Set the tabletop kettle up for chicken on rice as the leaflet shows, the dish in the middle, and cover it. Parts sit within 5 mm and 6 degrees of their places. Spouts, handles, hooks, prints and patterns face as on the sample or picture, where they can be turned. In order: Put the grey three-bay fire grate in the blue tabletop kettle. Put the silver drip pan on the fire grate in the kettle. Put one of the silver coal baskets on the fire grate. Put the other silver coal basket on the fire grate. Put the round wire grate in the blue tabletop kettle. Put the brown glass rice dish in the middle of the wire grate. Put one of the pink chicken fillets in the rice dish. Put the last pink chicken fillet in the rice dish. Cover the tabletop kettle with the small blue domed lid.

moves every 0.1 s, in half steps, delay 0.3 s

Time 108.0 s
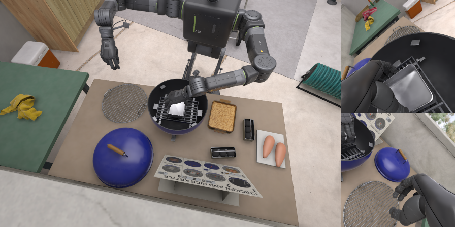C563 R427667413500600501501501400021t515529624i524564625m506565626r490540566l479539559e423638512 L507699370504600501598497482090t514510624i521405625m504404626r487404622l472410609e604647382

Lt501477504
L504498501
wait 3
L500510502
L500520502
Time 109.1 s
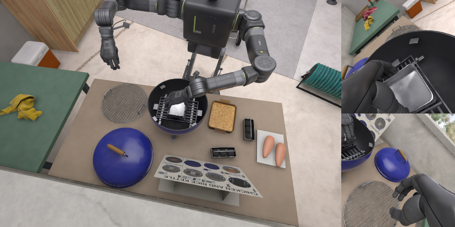C563 R427667413500600501501501400021t515529624i524564625m506565626r490540566l479539559e423638512 L507703370503600501598497482090t515510624i521405625m504405626r487404622l472410609e604649382

L500518502
L502518501
L502512501
hold
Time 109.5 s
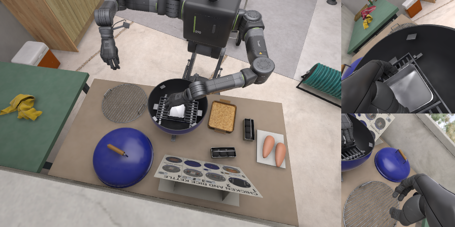C563 R427667413500600501501501400021t515529624i524564625m506565626r490540566l479539559e423638512 L507707370503600501598497482090t515510624i521405625m504405626r487404622l472410609e604651382

hold
Lt500489503i500508501m500504500r500501500
Lt500501500i500501500m500501500r500501500
Li500499500m500499500r500499500l500499500
Lt500501500i500498500m500498500r500498500l500498499
Li500497500m500497500r500497500l500497499
Lt500502499i500497500m500496500r500496500l500496499
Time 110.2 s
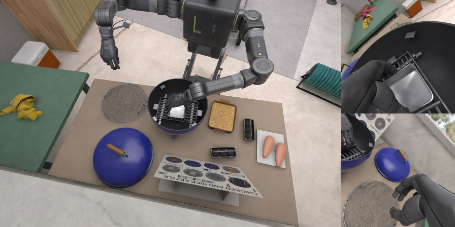C563 R427667413500600501501501400021t515529624i524564625m506565626r490540566l479539559e423638512 L507708370503600501598497482093t515512623i521404625m504404625r487404622l472410609e604652382

Lt500507497i500493500m500489500r500490500l500490496
Lt500505497i500492498m500487499l500489495
Lt500501499m500492499
Lt500497501m500499499l500494497
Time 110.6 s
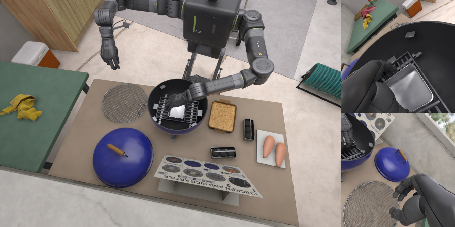C563 R427667413500600501501501400021t515529624i524564625m506565626r490540566l479539559e423638512 L508708370503600501598497482096t515514622i521399625m504399625r487398622l473407608e604652382

L500494500t500496502i500497499m500502500l499496497
L500486500
L502476501
L502468501
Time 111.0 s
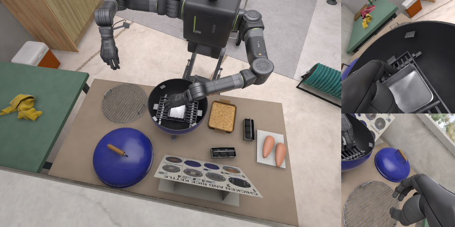C563 R427667413500600501501501400021t515529624i524564625m506565626r490540566l479539559e423638512 L508708370503600501598497482096t515514622i521397625m504392624r487393622l472397603e604652382

L502462501e502476500
L500460500e500474500
L502470500e500480500
L502486501
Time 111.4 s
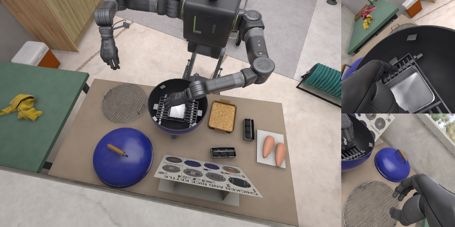C563 R427667413500600501501501400021t515529624i524564625m506565626r490540566l479539559e423638512 L508703370503600501598497482096t515513623i521394624m504393624r487393622l472398604e604649382

L502496501
hold
hold
hold
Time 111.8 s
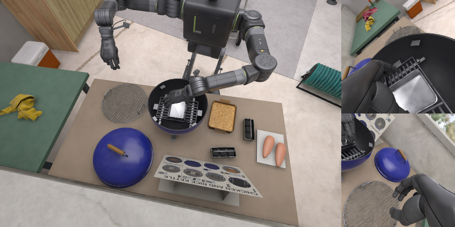C563 R427667413500600501501501400021t515529624i524564625m506565626r490540566l479539559e423638512 L508698370503600501598497482096t515513623i521394624m504393624r487393622l472398604e604646382

hold
hold
hold
hold
hold
hold
hold
hold
hold
hold
hold
hold
hold
Ll500497498
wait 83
L512496491500494500500t500489502i500504501m500504501r500505500l500504502
L524490480500486500500t500484502i500510501m500509501r500511500l500508504
L540482463500474502500t500483502i500512501m500511501r500511500l500510505
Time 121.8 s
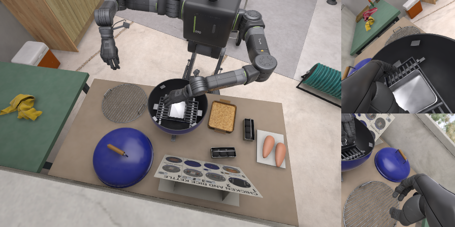C563 R427667413500600501501501400021t515529624i524564625m506565626r490540566l479539559e423638512 L508698370503600501598497482096t515513623i521394624m504393624r487393622l472396602e604646382

L550476453499468502500t499488500i500509499m500512500r500511500l500511504
L558472444498464500500t499489500i500509500m500512500r500512500l500512502
L560470444500462500500t500489500i500511500m500512500r500511500l500511501e555472507
L560470444500460500500t500488500i500512500m500512500r500511500l500511500e547470507
